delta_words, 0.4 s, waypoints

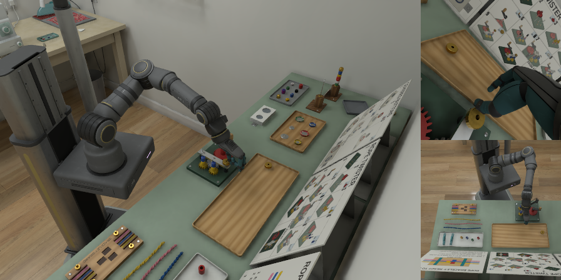R 87 762 759, 0 100 0, 79 0 -61, 14, tips 22 23 103, 13 63 105, 5 36 62. Base. Camera 826, 0 65 76, 100 0 0

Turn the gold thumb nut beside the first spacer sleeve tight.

R left 19 away 6 tipright 1 open 5t487495500m500500499 B500501500
